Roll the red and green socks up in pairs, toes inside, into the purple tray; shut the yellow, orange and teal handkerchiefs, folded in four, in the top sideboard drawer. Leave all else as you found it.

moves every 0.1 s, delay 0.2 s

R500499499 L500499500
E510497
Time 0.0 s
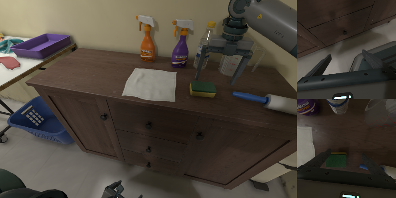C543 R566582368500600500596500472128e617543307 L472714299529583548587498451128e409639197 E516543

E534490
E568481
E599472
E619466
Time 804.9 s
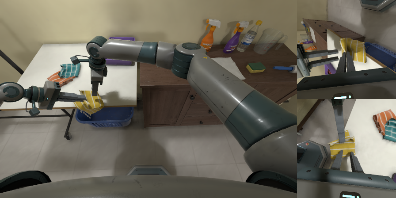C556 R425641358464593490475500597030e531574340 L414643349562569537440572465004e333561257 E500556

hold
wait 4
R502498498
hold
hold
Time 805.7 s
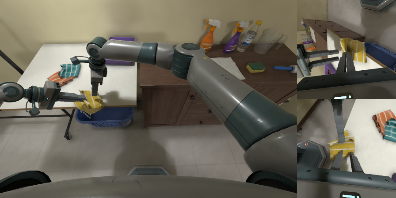C556 R425642358464593491475500597030e531574340 L414643349562569537440572465004e333561257 E500556

R502499499
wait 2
R501501499 L501500499
R500504499 L501501499
R500507499 L502503499
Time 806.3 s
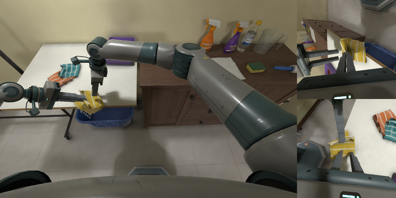C556 R425642358464593491475500597030e531574340 L414643349562569537440572465004e333561257 E500556

R499510499 L502505499
R499511499 L502506499
R499512499 L501506499
R499511499e494504497 L501506499
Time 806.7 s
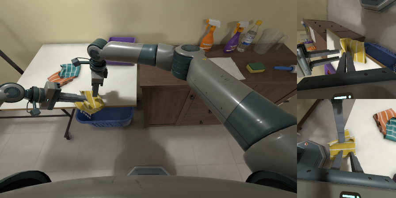C556 R424645358464593490475500597030e531577339 L414644349562569537440572465004e333562257 E500556

R499511499 L501506499
R499509499 L501505499
R500508499 L501503499
hold
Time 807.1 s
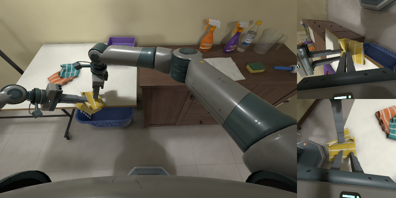C556 R424649358464593490475500597030e529578338 L414647349562569537440572465004e333563258 E500556

L502500498
hold
hold
L501499499
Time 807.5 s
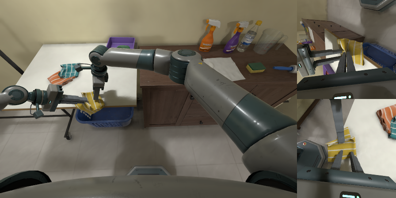C556 R424651358464593491475500597030e529579338 L414648349562569537440572465004e333564258 E500556

hold
R501500499
hold
R501501498
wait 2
R501501499
hold
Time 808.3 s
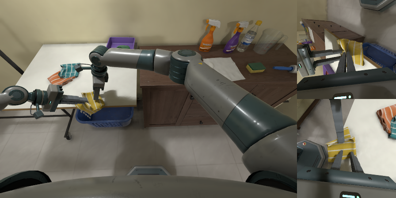C556 R424651358463593491475500597030e529579338 L414648349562569537440572465004e333564258 E500556

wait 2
R501501503 L501499503
R502501507 L502499507
R502501509 L502498510
R502499510 L502498511
R502498510 L502498511
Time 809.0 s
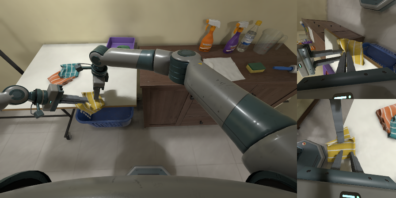C556 R424651360464593491475500597030e529579338 L414648350562569537440572465004e334565260 E500556

R502498510 L503498510
R502499510 L502498510
R502499510 L502499510
R502499510 L502499511
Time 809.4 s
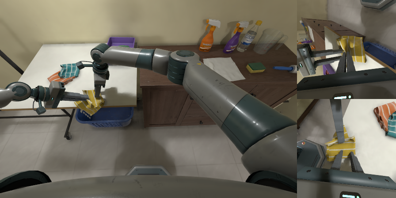C556 R424651363464593490475500597030e527579337 L415648354562569536440572465004e334566262 E500556

R501498510 L502499510
R502498510 L502499510
R502498510 L502499510
R502499510 L503499510
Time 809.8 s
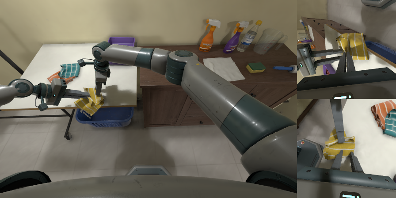C556 R424651368464593490475500597030e525579337 L415648358562569537440572465004e335568265 E500556

R502499509 L502498510
R502499506
L501498503
hold
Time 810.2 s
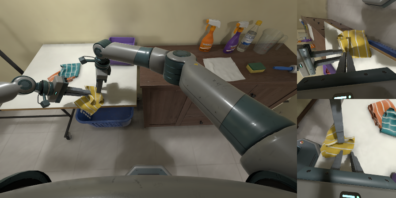C556 R425651371464593490475500597030e524579336 L415648362562569537440572465004e336569267 E500556

hold
hold
hold
R503489499
R507479499501500500503
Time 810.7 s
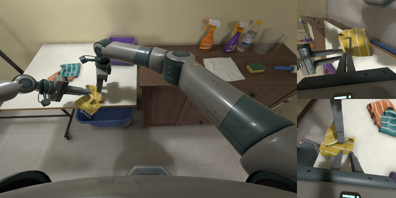C556 R425651371464593491475500597030e524579336 L415648362562569537440572465004e336569268 E500556

R516467499502497498500
R526461498504494497505e523475513
R536460498506490495500e530470514
R545465497508487493505e536470513
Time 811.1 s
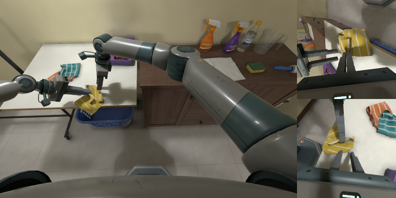C556 R429642371466594492472498596038e529573340 L416648362562569537440572465004e336569267 E500556

R551470496509486493500e539474512
R554475495509486492505e539475510 L501499499
R556480495508486492500
R557483495508486492504
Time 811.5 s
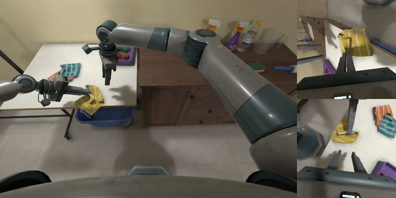C556 R445631371474596498457491590048e544563344 L415648362562569537440572465004e336569267 E500556

R559487494508485492500
R559491493509484492503
R559494492510484491500e541483500
R559495491510484491504 Le501500503
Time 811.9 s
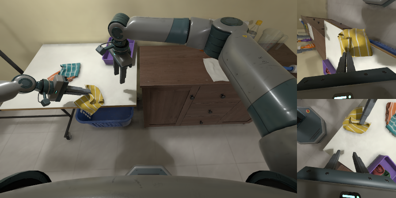C556 R465626369482598505441486580055e560557346 L415648362562569537440572465004e336569267 E500556

R559496489510484491500
R559496488510484491503
R558497487510484491500
R557497487509484491503
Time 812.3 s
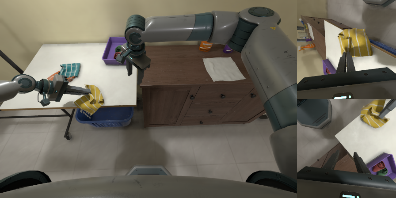C556 R485625366491598515426483565062e575550344 L415648362562569537440572465004e336569268 E500556

R557497487509484491500
R557497487509484492503
R558498487510485492500
R557497488510485492500
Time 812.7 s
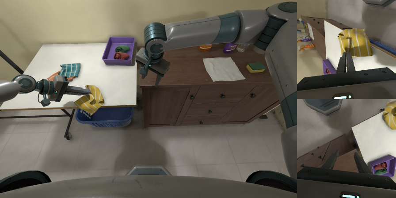C556 R505624362497597526413485547068e591547341 L415648362562569537440572465004e336569268 E500556

R557498489509486492500
R557498491508487492500
R557500492507488493500
R558500492507490494505e549495469
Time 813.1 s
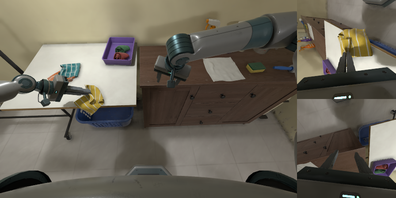C556 R524624358500593537405488529068e608544333 L415648362562569537440572465004e336569268 E500556

R557502492506490495500e552497464
R557503492506491495497
R557504493506491495500
R556503494506491495500
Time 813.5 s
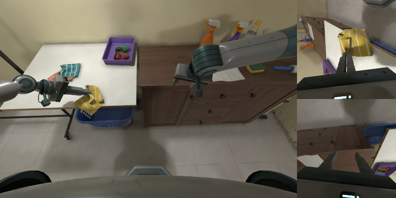C556 R544625356501590544401493516072e626544321 L415648362562569537440572465004e336569268 E500556

R547503495505492496500
R537503495504494496500
R522502497
hold
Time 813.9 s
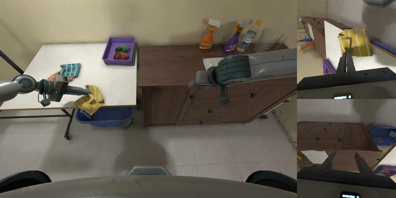C556 R561626354500587550400497505070e641545306 L415648362562569537440572465004e335569268 E500556

hold
hold
hold
L503493499499499503500
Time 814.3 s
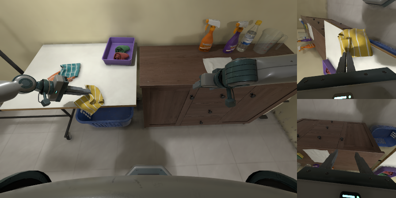C556 R563626354501586550400499504070e643546303 L415648362562569537440572465004e336569268 E500556

L505487500497497506500
L509480501494495510500
L513476504491494513500
L517476506490493515500
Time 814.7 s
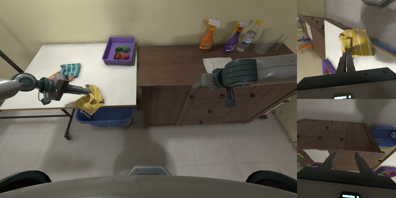C556 R563626354501586550400499504070e643546303 L416645363557574536437567461004e336567270 E500556

L519479508489493516500
L521482509488493516500
L524484511488493516500
L525487512488493516500
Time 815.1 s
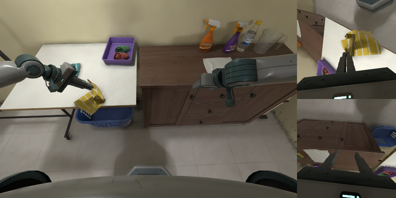C556 R563626354501586550400499505070e643546303 L422637365540587529430549448004e340566282 E500556

L526491514488494516500
L526496514487495516500
L525501516487495516500
L524506517487495515500
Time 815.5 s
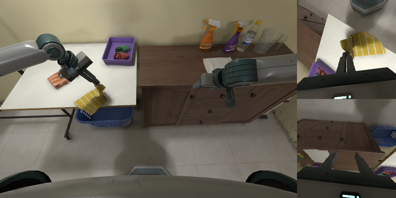C556 R563626354501586550400499505070e643546303 L431634370520596517427527437004e352566303 E500556

L523510517487495515500
L522513518487496514500
L520515519487496514500
L518515522489495512500
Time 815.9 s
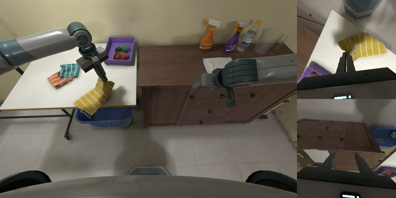C556 R563626354501586550400499505070e642546303 L439638376502600502429503430004e371566322 E500556

L516515524490494511500
L514514526492493508500e555504528
L513514527494492506500e552502524
L511512529496492505500e552505521
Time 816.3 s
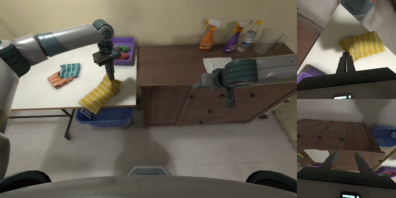C556 R563626354501586550400499505070e642546303 L446644386489598486435482426004e391567334 E500556

L510510531496492504500e554506518
L510507532498492503500e553503516
L509505534500491501500e552502514
L508502535501491501500
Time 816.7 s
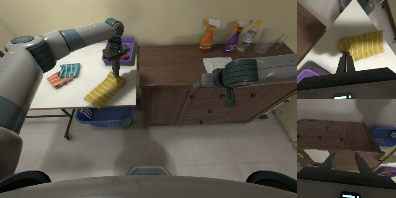C556 R563626354501586550400499505070e642546303 L449647395486597480443475421003e409568341 E500556

L507501535502492500500
L505500530502493500500
L503500523502495500500
L501499514
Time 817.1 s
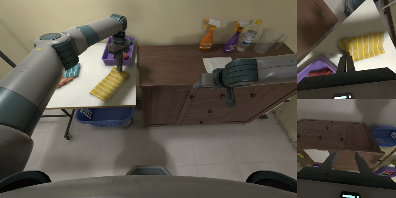C556 R563626354501586550400499505070e642546303 L452648407488597478452475416003e428568344 E500556

hold
hold
hold
hold
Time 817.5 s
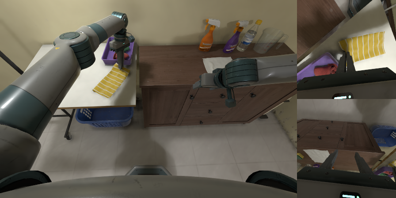C556 R563626354501586550400499505070e642546303 L453648412488597479454476415003e437568345 E500556

hold
hold
L498499496
L497499495
hold
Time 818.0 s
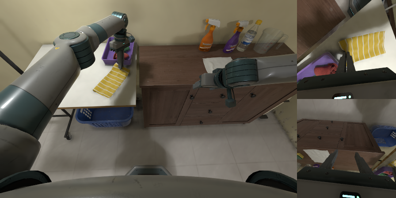C556 R563626354501586550400499504070e642546303 L453648412488597479454476415003e437568345 E500556

L498499496500499500500
hold
hold
hold
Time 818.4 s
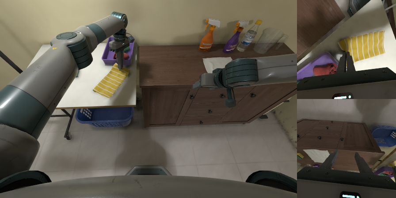C556 R563626354501586550400499504070e642546303 L452648411488597479454476414003e435568345 E500556

L498494496502500499500
L497489494505500497500
L495483490509499495500
L494480487511499493500
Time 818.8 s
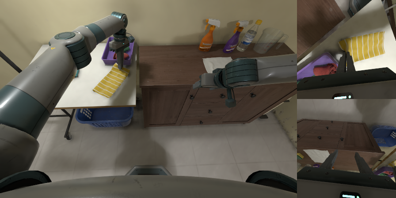C556 R563626354501586550400499504070e642546303 L452647411489598481454478414003e428567344 E500556

L494478485513499492500
L493478483515499491500
L492479480516499490500e431494476
L491481478516499490500
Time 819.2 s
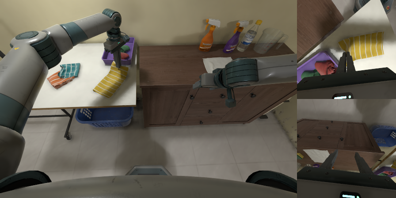C556 R563626354501586550400499504070e642546303 L451640407497600497454495412003e403565339 E500556

L489483476516499490500
L489485475516500490500
L488487475516500490500
L488489475516500491500
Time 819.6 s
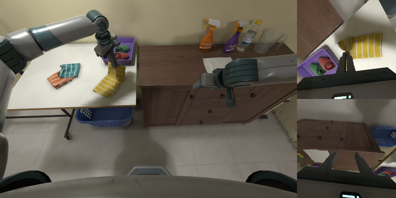C556 R563626354501586550400499504070e643546303 L447634399508598517455519413003e380564329 E500556

L487492475515500491500
L487496474515500491500
L487499474514500492500
L488503474514501492500
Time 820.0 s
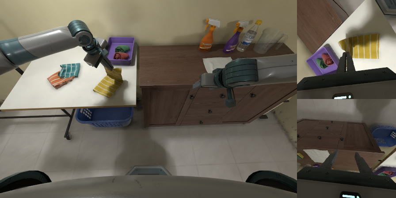C556 R563626354501586550400499504070e643546303 L443631391518592536458540418003e363566315 E500556

L488506474513501493500
L488509475513500493500
L488511475512500493500
L489513476511500494500
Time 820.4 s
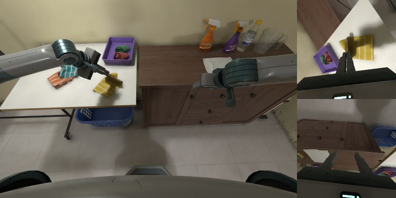C556 R563626354501586550400499504070e643546303 L438633382525583550462556426003e351571300 E500556

L489515476510500495500
L490517478509500495500
L491516481508500496500
L493514485506501497500
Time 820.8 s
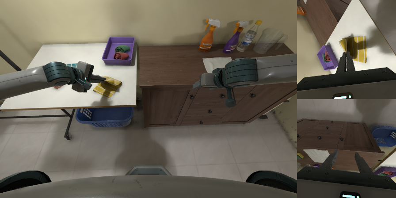C556 R563626354501586550400499504070e643546303 L434639375530574560467567434003e344575287 E500556

L496510489504501498500
hold
hold
hold
